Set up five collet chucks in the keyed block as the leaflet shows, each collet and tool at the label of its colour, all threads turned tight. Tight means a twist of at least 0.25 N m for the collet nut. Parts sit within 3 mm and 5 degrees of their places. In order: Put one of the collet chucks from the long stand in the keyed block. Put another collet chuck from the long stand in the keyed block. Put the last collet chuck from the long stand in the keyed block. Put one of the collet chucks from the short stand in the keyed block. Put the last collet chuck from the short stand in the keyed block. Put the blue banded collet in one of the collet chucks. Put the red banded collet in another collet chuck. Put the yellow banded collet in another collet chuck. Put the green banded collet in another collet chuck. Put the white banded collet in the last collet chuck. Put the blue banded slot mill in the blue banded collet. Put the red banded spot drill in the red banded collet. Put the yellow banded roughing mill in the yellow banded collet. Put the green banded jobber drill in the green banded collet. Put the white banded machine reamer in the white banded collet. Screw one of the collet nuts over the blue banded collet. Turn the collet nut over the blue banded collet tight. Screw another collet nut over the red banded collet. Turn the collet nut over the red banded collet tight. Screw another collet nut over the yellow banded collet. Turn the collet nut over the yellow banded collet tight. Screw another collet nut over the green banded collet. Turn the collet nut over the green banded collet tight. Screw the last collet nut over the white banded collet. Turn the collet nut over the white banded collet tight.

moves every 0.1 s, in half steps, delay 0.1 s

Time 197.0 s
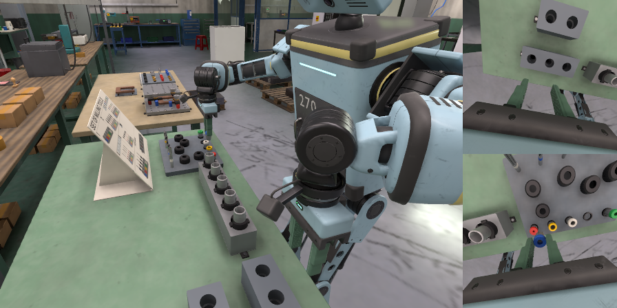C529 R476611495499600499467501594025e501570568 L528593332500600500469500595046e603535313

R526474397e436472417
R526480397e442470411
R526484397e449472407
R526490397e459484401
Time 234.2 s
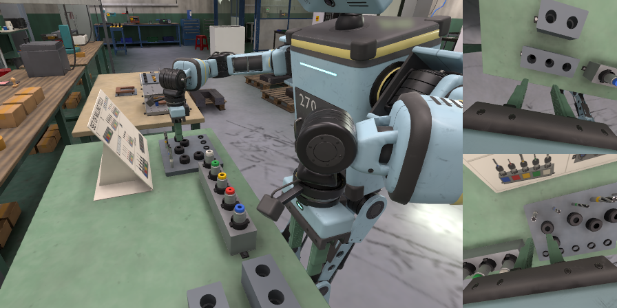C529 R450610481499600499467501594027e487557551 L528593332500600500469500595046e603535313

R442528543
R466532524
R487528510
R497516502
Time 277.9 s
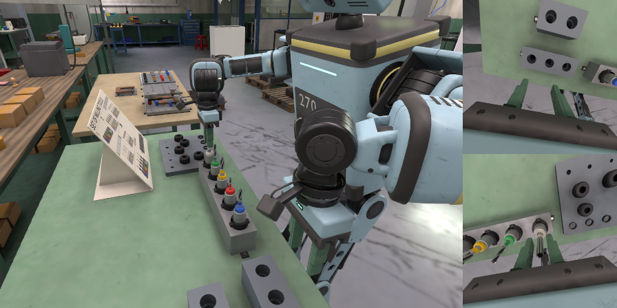C529 R480603460499600499467501595027e482559539 L528593332500600500469500595046e603535313

R489426520500512500500
R477446541500516500500
R464482565500516500500
R455514582500516500500
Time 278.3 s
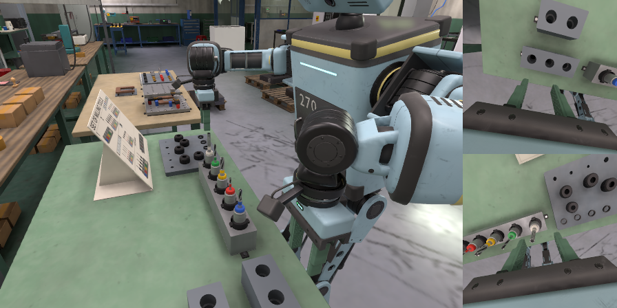C529 R476590467499600499476501597057e482552542 L528593332500600500469500595046e603535313

R455532586500518500500
R456540583500518500500
R456546581500516500500
R456548581502516499500
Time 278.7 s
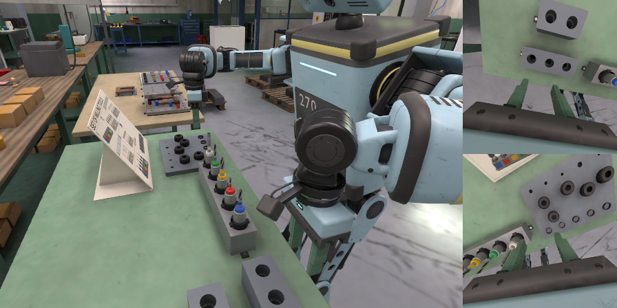C529 R467596483499600498488502599057e490554558 L528593332500600500469500595046e603535313

R456548581502516499500
R455546579501518502500
R457546578501518502500
R458546580500516500500
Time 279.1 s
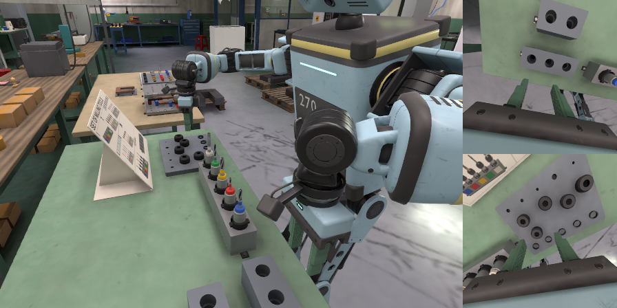C529 R456608503500600499503501600057e497556568 L528593332500600500469500595046e603535313

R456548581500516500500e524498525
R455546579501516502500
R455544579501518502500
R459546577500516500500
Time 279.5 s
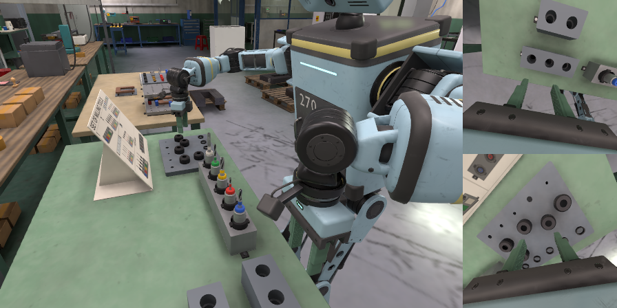C529 R446618520500600499515501599057e502556574 L528593332500600500469500595046e603535313

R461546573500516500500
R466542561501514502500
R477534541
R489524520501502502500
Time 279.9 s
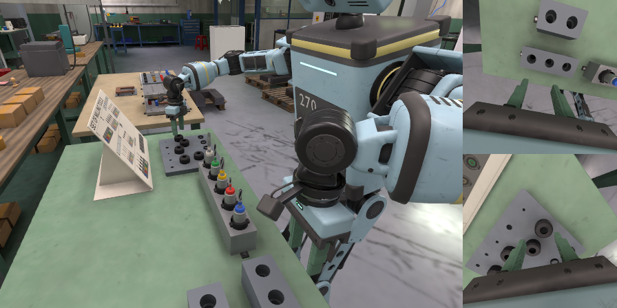C529 R437628535500600499526501597057e504558574 L528593332500600500469500595046e603535313

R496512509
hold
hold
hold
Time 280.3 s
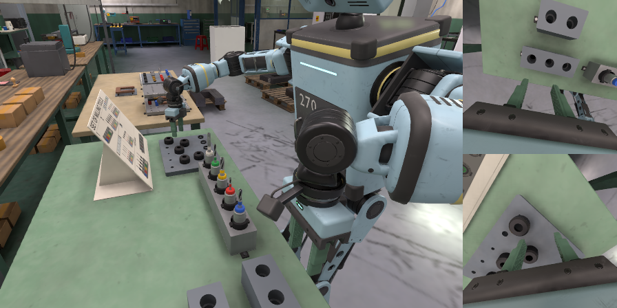C529 R437630537499600499526501596057e504559574 L528593332500600500469500595046e603535313

hold
R491500492500502500500
R479500484500504500500
R465500476500506500500
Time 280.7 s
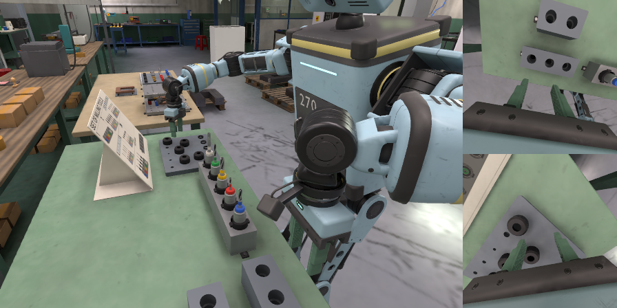C529 R435630535499600499527501596057e503560573 L528593332500600500469500595046e603535313

R457504469500508500500
R460514470500506500500
R468522477500506500500
R482524489
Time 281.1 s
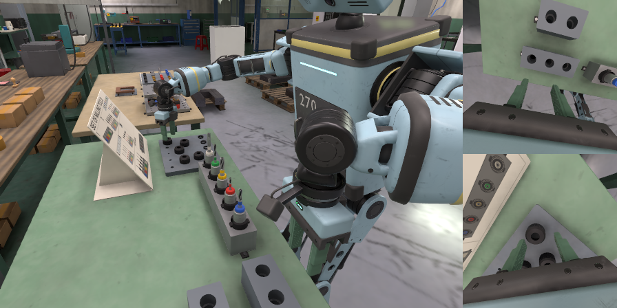C529 R427632529500600499532501595057e496562565 L528593332500600500469500595046e603535313

R495522499500500500460
R501514502501500502460
R500504500501500502460
R500502500500500500490
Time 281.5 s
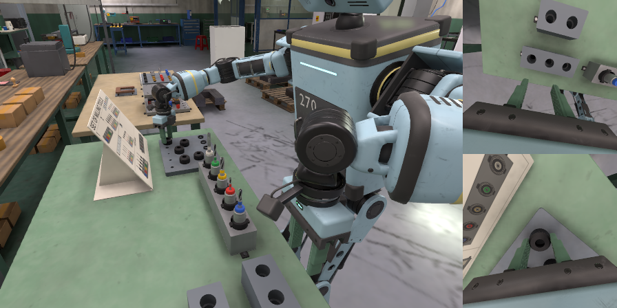C529 R425636529499600499533501594041e495565562 L528593332500600500469500595046e603535313

R500500500500500500490
R501484497500500500490
R506466490500498500500
R518454464500492500500
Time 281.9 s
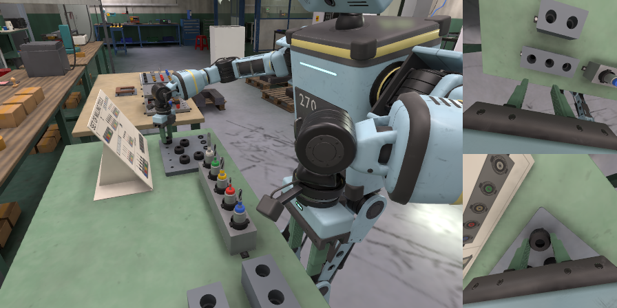C529 R425634528499600499533501594041e495564562 L528593332500600500469500595046e603535313

R533450437500482500500
R542452420499476498500
R546456416499472498500e492484493
R546458411500470500500e486484487
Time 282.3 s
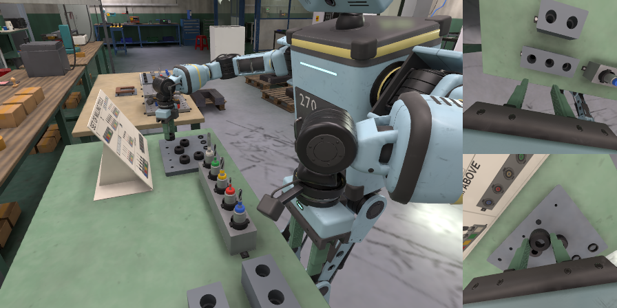C529 R433623514499600499519501598041e495561563 L528593332500600500469500595046e603535313

R548458410500470500500
R549458409499470498500
R546456411499470498500
R547458413499470498500
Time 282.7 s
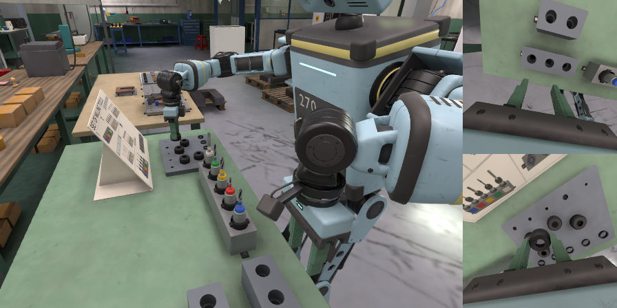C529 R444614495499600499496501600041e491558559 L528593332500600500469500595046e603535313

R549458412499470498500
R548458410500470500500
R548458410500470500500
R549458412500470500500
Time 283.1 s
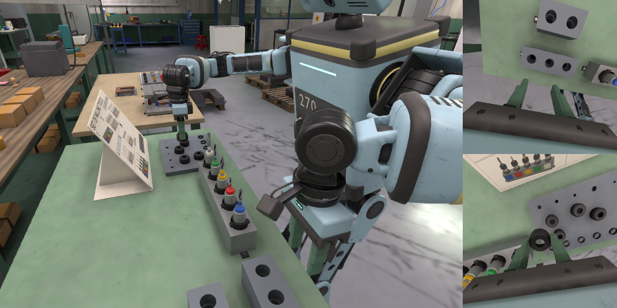C529 R455605475499600499473501596041e486557549 L528593332500600500469500595046e603535313

R549460412500470500500
R548462410499470498500
R548462410499470498500
R549468409500470500500e485478418
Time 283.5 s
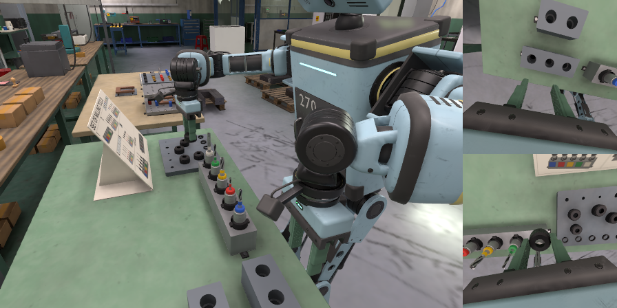C529 R465597458500600499454501589041e480554534 L528593332500600500469500595046e603535313

R550474407498470501500
R552482406498470501500
R552492406500470500500
R550494407500470500500
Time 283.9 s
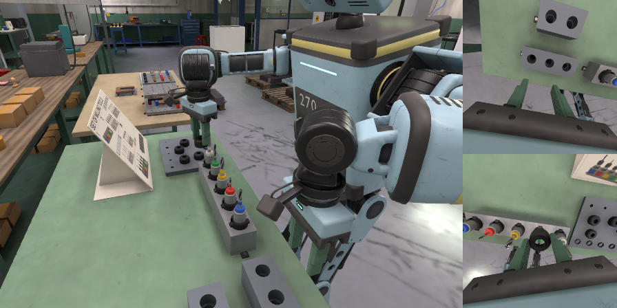C529 R477591438500600499434500575041e478551515 L528593332500600500469500595046e603535313

R552496406498470501500
R552498406498470501500
R552498406500470500500
R552498406500470500500
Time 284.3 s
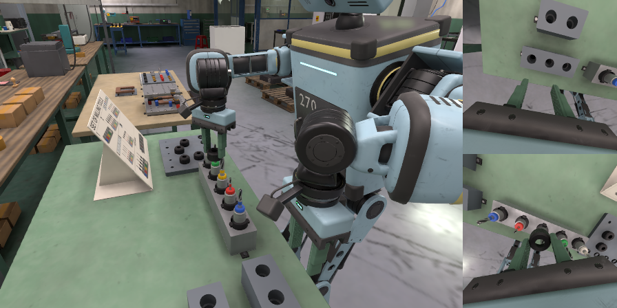C529 R490591414500600499417500556041e481549494 L528593332500600500469500595046e603535313

R552498406498470501500
R549500409498472501500
R544502417498474501500
R532508440498482501500
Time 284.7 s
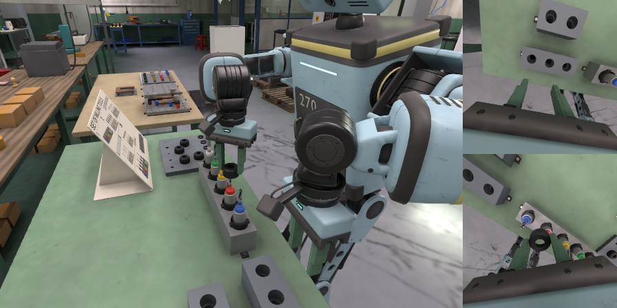C529 R501591394500600500407500536041e489547473 L528593332500600500469500595046e603535313

R520514463498492501500
R507510484
hold
hold
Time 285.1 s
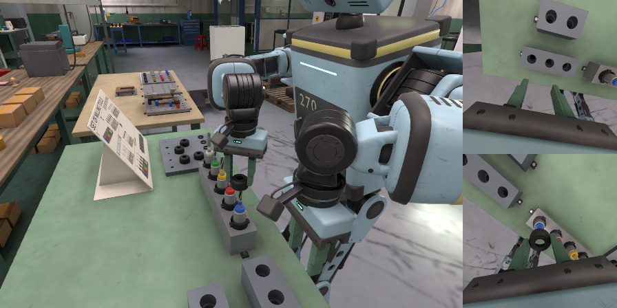C529 R505593387499600499405500530041e495547464 L528593332500600500469500595046e603535313

R500500500
R502502499500498500500
R502510499500494500500
R504522500500490500500
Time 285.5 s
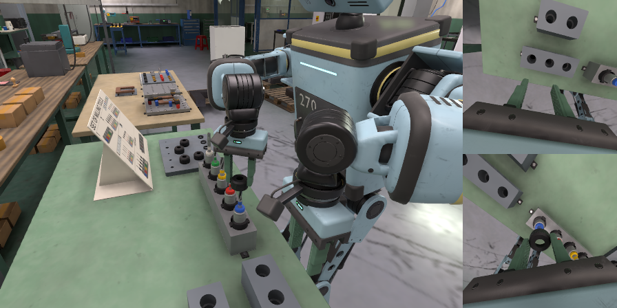C529 R505593387499600499404500529041e495547464 L528593332500600500469500595046e603535313

R504534500502486499500
R502540499502482499500
R500546500500480500500
R500552500500478500500
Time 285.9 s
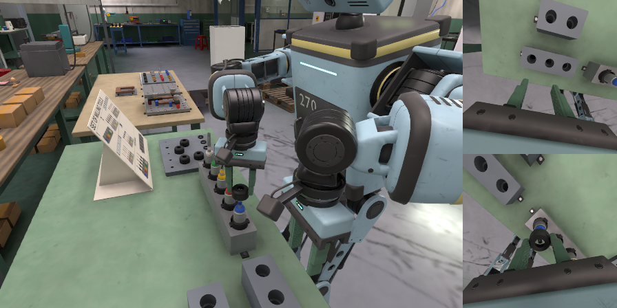C529 R506600387500600500402500519041e496551464 L528593332500600500469500595046e603535313

R501548502500486500500
R501540502
R500528500500498500500
R500520500500506500500
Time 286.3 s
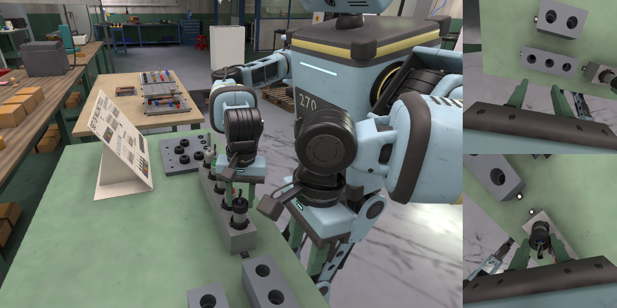C529 R506611387500600500400500509041e496556464 L528593332500600500469500595046e603535313

R500510500500548500500
R500504500500592500500
R500504500500610500500e501518502
R500504500500614500500
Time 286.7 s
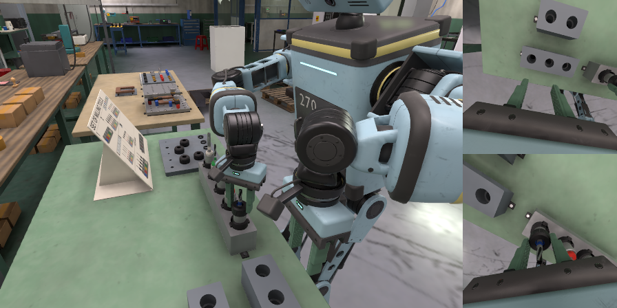C529 R506613387500600499410500543041e496557464 L528593332500600500469500595046e603535313

R500504500500616500500
R500504500500616500500
R500504500500614500500
R500504500502614499500
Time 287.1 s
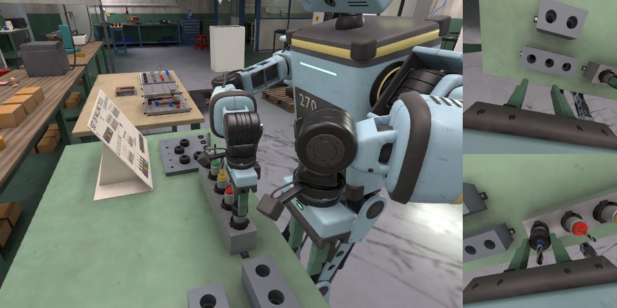C529 R506613387500600499485501599041e497560465 L528593332500600500469500595046e603535313

R501504502502616499500e506520499
R501504502500616500500
R501504502502614499500
R503504501502614499500
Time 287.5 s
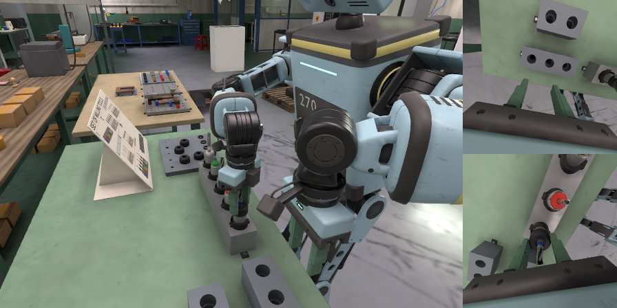C529 R506613387500600499566501575041e497564465 L528593332500600500469500595046e603535313

R503506501502616499500
R503506501502616499500
R503506501502614499500e510526497
R503506501502614499500
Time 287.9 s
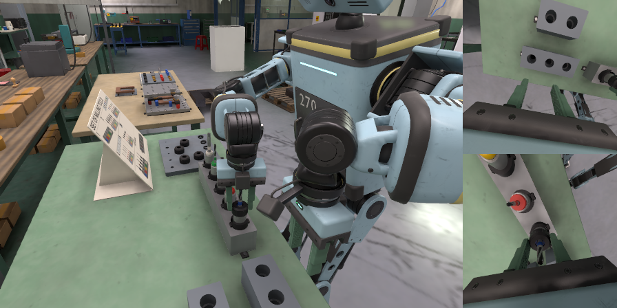C529 R506613387500600499600500498041e498566465 L528593332500600500469500595046e603535313

R503506501502616499500
R504506500502616499500
R504506500502614499500
R504506500502614499500e519528496
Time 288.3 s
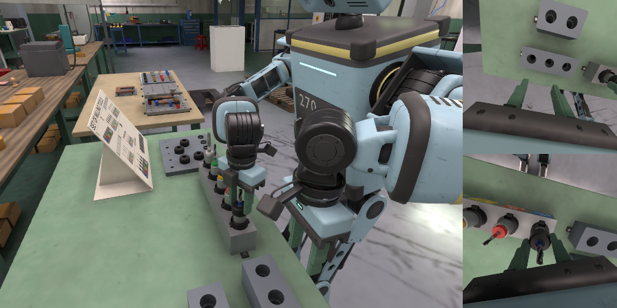C529 R506613387499600499563499422041e500571464 L528593332500600500469500595046e603535313

R504506500502614499500
R504506500502614499500
R504506500502610499500e510514497
R504506500502604499500e505506497
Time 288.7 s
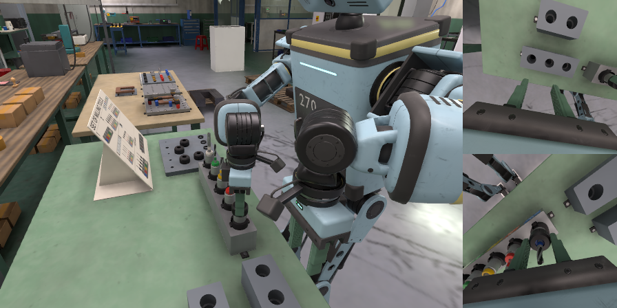C529 R506612387499600499482499402041e504575463 L528593332500600500469500595046e603535313

R504506500502600499500
R504506500502600499500e503502498
R504506500502580499500
R504506500501542497500
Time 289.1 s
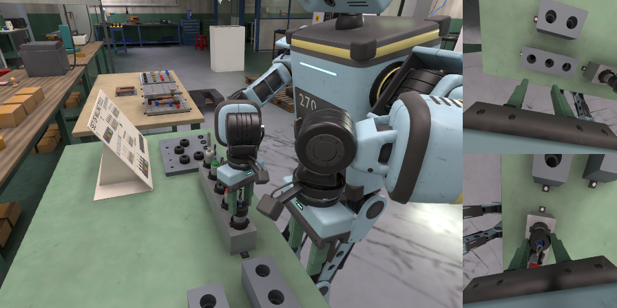C529 R506612387499600499420499439041e504576463 L528593332500600500469500595046e603535313

hold
hold
R500500500500500500500
hold
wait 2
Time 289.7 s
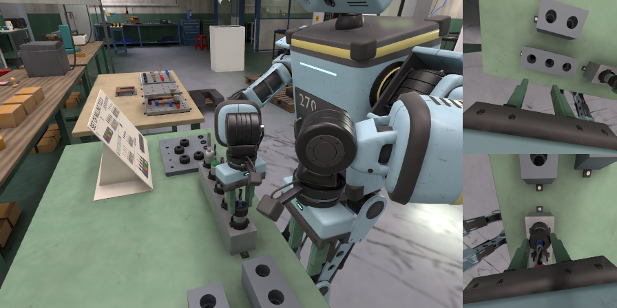C529 R505612387499600499414499448041e504577463 L528593332500600500469500595046e603535313

R500500500500500500511
hold
hold
hold
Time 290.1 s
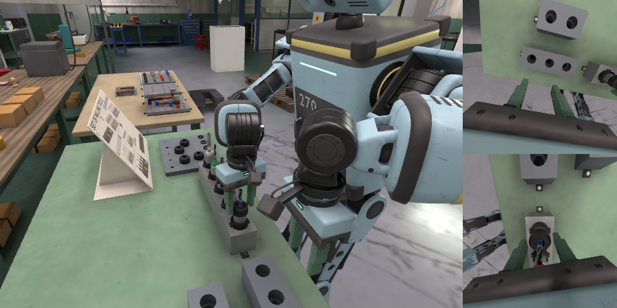C529 R505612387499600499414499448052e504576463 L528593332500600500469500595046e603535313

R500500500500498500500
R500500500499466498500e481472504
R499500498499422498500e462438510
R496500500499398498500
R498502501498390497500
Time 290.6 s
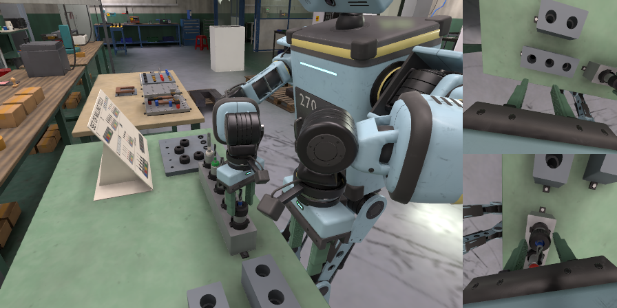C529 R506613386500600499433499426052e500570464 L528593332500600500469500595046e603535313

R501500502499390498500
R500498500499390498500
R500500500499390498500
R500500500499390498500
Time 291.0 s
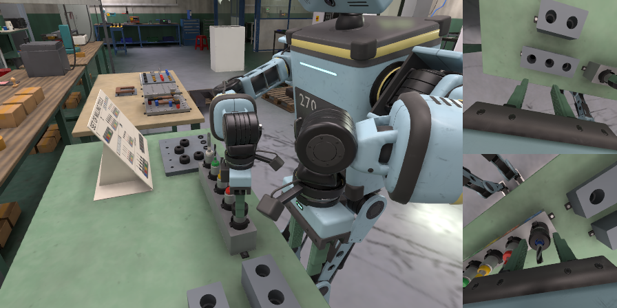C529 R506613387501600499511499401052e498565465 L528593332500600500469500595046e603535313

R500500500499388498500
R500500500499390498500
R500500500499390498500
R500500500499390498500
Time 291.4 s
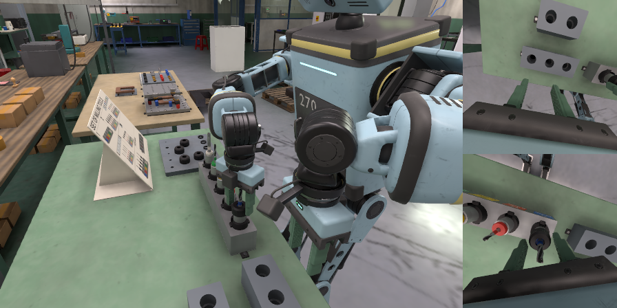C529 R506613387502600501582499442052e497562464 L528593332500600500469500595046e603535313

R500498500497390499500
R500500500497388499500
R498500501499388498500
R500500500500390500500
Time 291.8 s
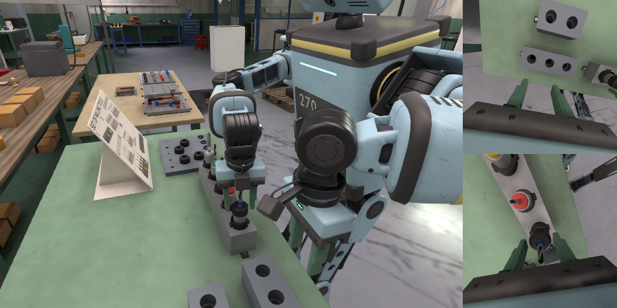C529 R506613387501600501597499524052e497559464 L528593332500600500469500595046e603535313

R499500498500390500500
R500500500499390498500
R500498500499390498500
R498500501499390498500
